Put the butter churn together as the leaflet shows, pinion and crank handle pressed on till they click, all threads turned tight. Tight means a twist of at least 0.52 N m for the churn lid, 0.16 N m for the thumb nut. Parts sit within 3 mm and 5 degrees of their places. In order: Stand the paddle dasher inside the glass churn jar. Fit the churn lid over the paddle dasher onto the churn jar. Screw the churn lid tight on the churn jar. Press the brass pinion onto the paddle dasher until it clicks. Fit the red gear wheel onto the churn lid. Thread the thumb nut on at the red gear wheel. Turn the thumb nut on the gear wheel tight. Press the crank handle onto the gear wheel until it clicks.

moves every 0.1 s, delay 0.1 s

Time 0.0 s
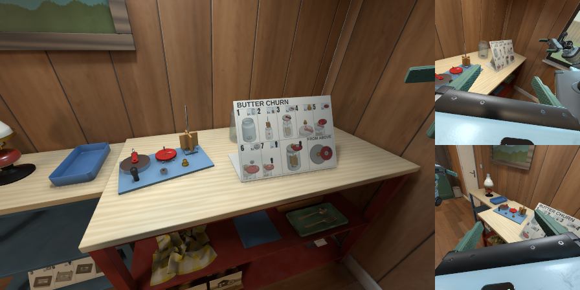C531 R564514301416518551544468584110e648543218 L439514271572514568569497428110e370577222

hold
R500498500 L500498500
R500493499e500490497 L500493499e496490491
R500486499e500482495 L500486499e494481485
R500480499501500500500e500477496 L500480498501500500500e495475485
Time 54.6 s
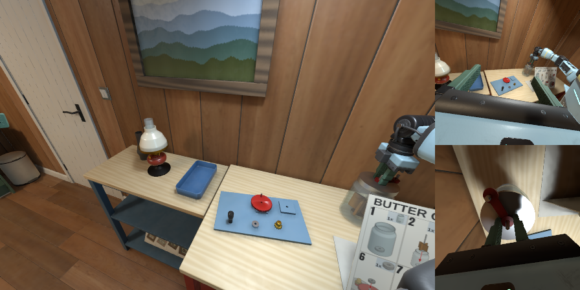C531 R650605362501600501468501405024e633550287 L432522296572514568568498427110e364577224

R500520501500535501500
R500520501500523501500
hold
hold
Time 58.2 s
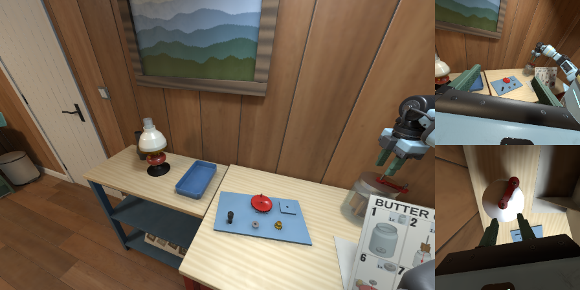C531 R644590359503600501482502402040e635548282 L432521295572514568568498427110e363576223

R468501492500482495500
R468501493500482495500
R467503493500481495500
R468506493500481496500
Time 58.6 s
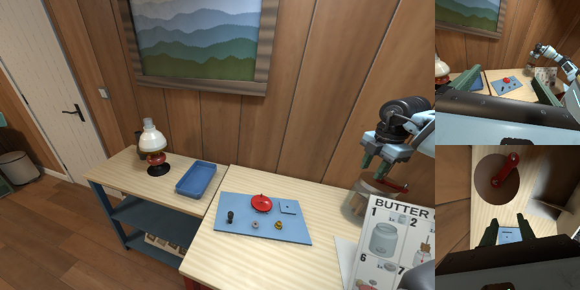C531 R630591356510599503509502400040e637549278 L432522295572514568568498427110e363576223

R469510494501482496500
R470516494502482496500
R471520495503482497500
R471522495504481497500
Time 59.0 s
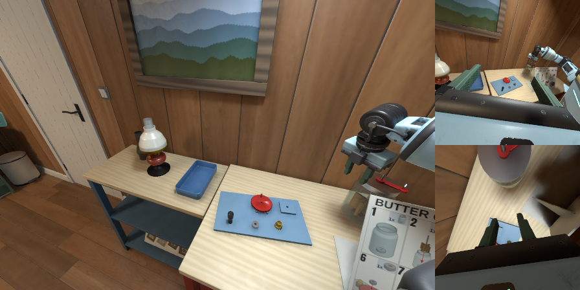C531 R616594353516598508537502407040e637550277 L432522295572514568568498427110e363576223

R471522495504482497500
R471523495504482497500
R471523496504481497500
R471523496504481497500
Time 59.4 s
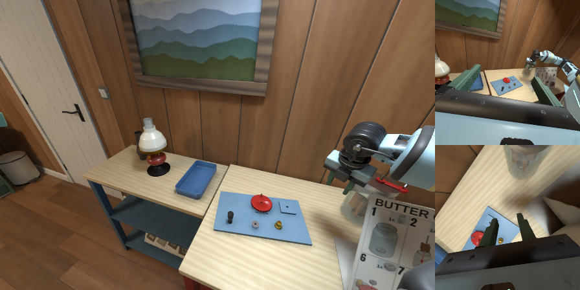C531 R602604350517596520564505423040e638551277 L432522295572514568568498427110e363576223

R471523495504482497500
R471524495504482497500e497499507
R471523495504482497500e496500508
R470522495505481497500
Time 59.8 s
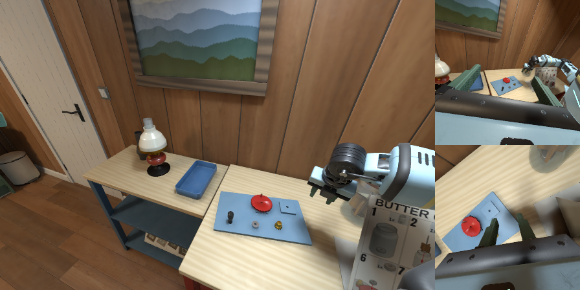C531 R589615348514594530583505444040e637552279 L432521295572514568569498427110e363576223

R471523495504482497500
R471523495504482497500
R471522495504482497500
R470523495504481497500
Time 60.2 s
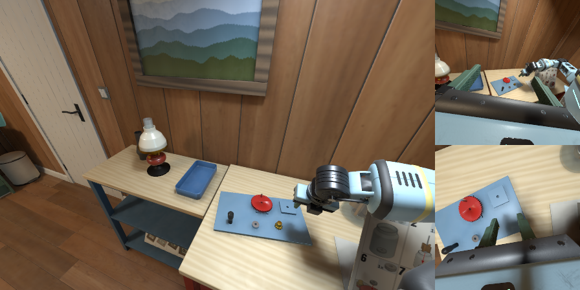C531 R578623346510592539594504467040e634554283 L432521295572514568569498427110e363576223

R471523495504482497500
R476518495503485498500
R483513496502490499500e493502509
R490507498502494499500
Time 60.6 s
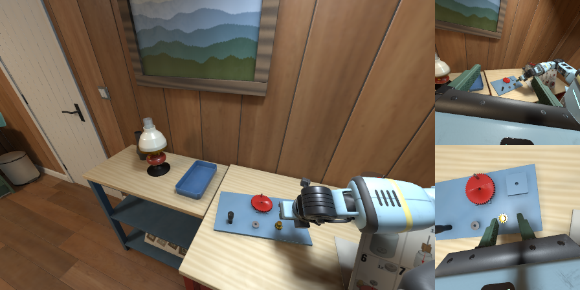C531 R564633343502589546600500496040e630558289 L432521295572514568569498427110e363576223

R497502500501498500500
hold
hold
hold
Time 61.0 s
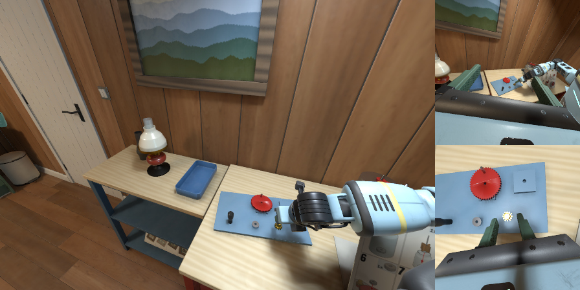C531 R562635343499588547600500501040e629558291 L432522295572514568569498427110e363576223

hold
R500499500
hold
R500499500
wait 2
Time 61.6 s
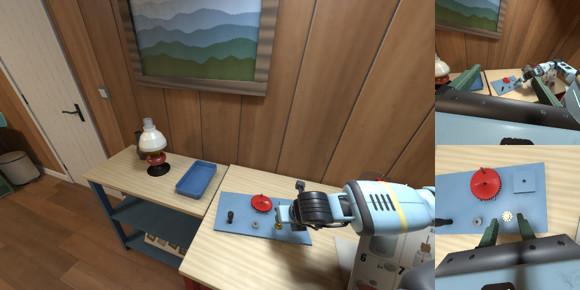C531 R562635343500588547600500501040e629558291 L432522295572514568569498427110e363576223

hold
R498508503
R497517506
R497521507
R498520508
